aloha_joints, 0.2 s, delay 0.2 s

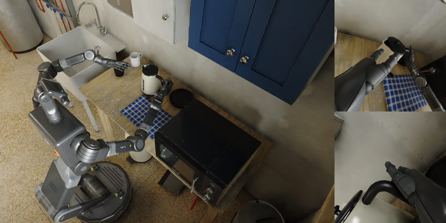R joints 50 8 -34 56 50 -2 68, 744 -31 996, 50 87 3, 87 -50 4, 0, tips 64 96 80, 23 80 105, 5 84 111, -14 78 106, -32 68 91. L joints 76 60 -65 95 116 -48 50, 530 172 1093, -17 -90 -41, -96 7 26, 49, tips 69 -88 87, 34 -146 93, 6 -157 98, -23 -148 93, -49 -124 82. Torso joints 292. Camera -132 -910 2261, 44 42 -80, 68 -73 0
[1.331, 1.052, -1.131, 1.652, 2.021, -0.846, 0.873, 0.51, 0.069, -0.088, 0.087, 0.034, -0.146, 0.093, 0.006, -0.157, 0.098, -0.023, -0.148, 0.093, -0.049, -0.124, 0.082, 0.864, 0.135, -0.586, 0.981, 0.875, -0.040, 1.185, 0.00, 0.064, 0.096, 0.080, 0.023, 0.080, 0.105, 0.005, 0.084, 0.111, -0.014, 0.078, 0.106, -0.032, 0.068, 0.091, 0.292]

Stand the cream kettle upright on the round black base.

[1.331, 1.052, -1.132, 1.653, 2.021, -0.846, 0.874, 0.50, 0.068, -0.088, 0.087, 0.035, -0.145, 0.094, 0.006, -0.157, 0.098, -0.023, -0.148, 0.094, -0.050, -0.124, 0.082, 0.824, 0.071, -0.491, 1.009, 0.804, -0.083, 1.145, 0.00, 0.064, 0.096, 0.080, 0.023, 0.080, 0.105, 0.005, 0.084, 0.111, -0.014, 0.078, 0.106, -0.032, 0.068, 0.091, 0.292]
